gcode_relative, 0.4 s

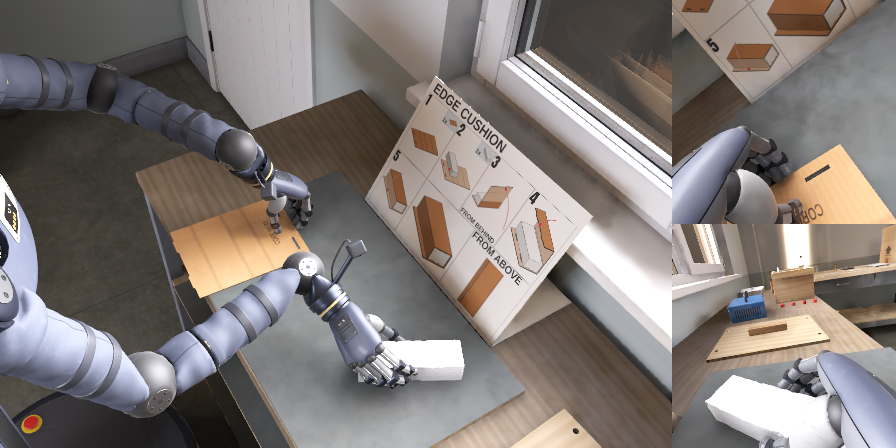R 633 -273 45, 68 -30 -67, -25 -95 17, 53, tips 16 12 124, 21 80 125, 4 80 125, -12 77 122, -27 76 109. L 563 94 30, -14 -10 -99, -99 -6 15, 27, tips 15 -26 124, 21 -68 125, 4 -68 126, -12 -69 122, -28 -71 109. Camera 272 -813 1091, 27 61 -74, 92 -40 0

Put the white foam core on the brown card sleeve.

T1 G91 G1 X0.0 Y0.0 Z0.0 A0.0 B0.0 C0.0 S51.7
T1 M100 (thumb) -0.9 -1.0 0.0
T1 M100 (index) 0.7 1.3 0.1
T2 G91 G1 X-10.7 Y-0.5 Z-0.1 A0.0 B0.0 C0.0 S26.7
